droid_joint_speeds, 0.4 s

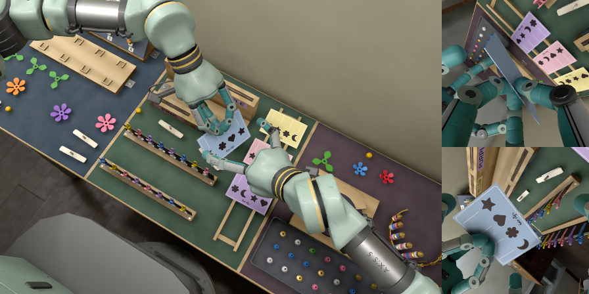R joints 76 51 -82 125 -120 55 58, 466 -70 215, 28 66 -70, -95 7 -32, 135, tips 0 -76 147, 65 37 147, -66 38 146. L joints 90 29 -91 92 -83 76 106, 489 -3 233, -19 -56 -80, 27 76 -59, 0, tips 0 7 147, 6 -5 146, -6 -5 146. Torso joints 408. Base. Camera 224 -139 897, 32 16 -93, 51 -86 3

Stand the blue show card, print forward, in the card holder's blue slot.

[0.16, -0.12, -0.14, 0.08, -0.32, 0.52, 0.68, 0.04, 0.000, 0.000, 0.000, 0.000, 0.000, 0.000, 0.000, 0.000, 0.000, 0.13, -0.15, -0.13, -0.21, -0.07, 0.27, -0.70, 1.00, 0.000, 0.000, 0.000, 0.000, 0.000, 0.000, 0.000, 0.000, 0.000, 0.001, 0.000, 0.000, 0.000]
